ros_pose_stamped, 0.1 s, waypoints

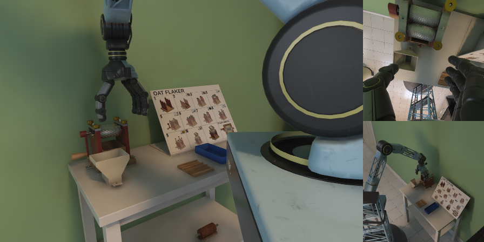R 497 -493 1015, 1 0 -100, -66 -76 0, 120, tips 0 -75 176, 30 68 178, 0 68 178, -30 70 178. Base. Camera 216 295 1155, 9 -97 -22, -100 -9 -4
pose: {position: {x: 0.4970, y: -0.4931, z: 1.0151}, orientation: {x: -0.937, y: 0.350, z: -0.004, w: 0.000}}
gripper: {position: 0.1196}
thumb: {thumb_x: 0.0000, thumb_y: -0.0750, thumb_z: 0.1760}
index: {index_x: 0.0303, index_y: 0.0683, index_z: 0.1777}
middle: {middle_x: 0.0000, middle_y: 0.0679, middle_z: 0.1776}
ring: {ring_x: -0.0303, ring_y: 0.0699, ring_z: 0.1778}
base: {forward: 0.0000, left: 0.0000, turn_left: 0.000}

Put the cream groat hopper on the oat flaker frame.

pose: {position: {x: 0.4935, y: -0.4712, z: 1.0110}, orientation: {x: -0.974, y: 0.229, z: 0.001, w: 0.001}}
gripper: {position: 0.1066}
thumb: {thumb_x: 0.0000, thumb_y: -0.0680, thumb_z: 0.1760}
index: {index_x: 0.0303, index_y: 0.0623, index_z: 0.1787}
middle: {middle_x: 0.0000, middle_y: 0.0619, middle_z: 0.1786}
ring: {ring_x: -0.0303, ring_y: 0.0589, ring_z: 0.1788}
